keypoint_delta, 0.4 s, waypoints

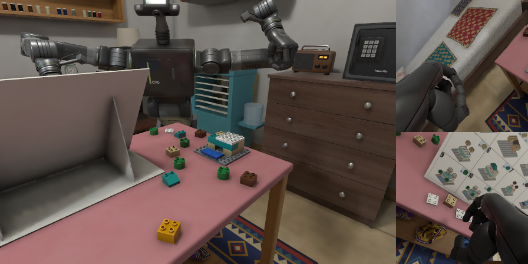R -405 217 676, 0 100 1, 63 1 -78, 14, tips 17 26 107, 17 68 108, 6 43 74, -10 40 66, -21 39 60. L 269 84 779, 0 100 0, -47 0 88, 0, tips 18 -41 104, 21 -53 106, 7 -44 65, -10 -41 58, -21 -41 53. Base. Camera 317, 0 36 93, 100 0 0

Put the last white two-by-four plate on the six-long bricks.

R522552407498500490502499507t500499500i500500500m500500500r500500500l500500500 L500500500498501504503501496t501491495i500508494m500500502r500499501l500500501 B500500500
